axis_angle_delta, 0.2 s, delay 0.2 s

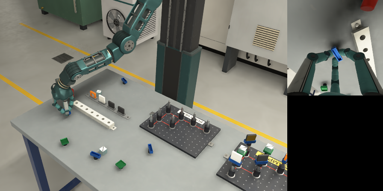R 550 -188 878, 0 0 -100, -58 82 0, 16, tips 0 -14 153, 17 10 153, -14 8 152. Base. Camera 1156 784 1768, -63 -51 -59, -64 77 2

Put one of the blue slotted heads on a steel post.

position: -0.4 0.7 2.5; rotation: 0.01 0.04 1.00 1.0; gripper: 0.0; thumb: 0.0 0.4 -0.2; index: -0.9 -0.5 -0.4; middle: 0.6 -0.3 -0.3
base: 0.0 0.0 0.0
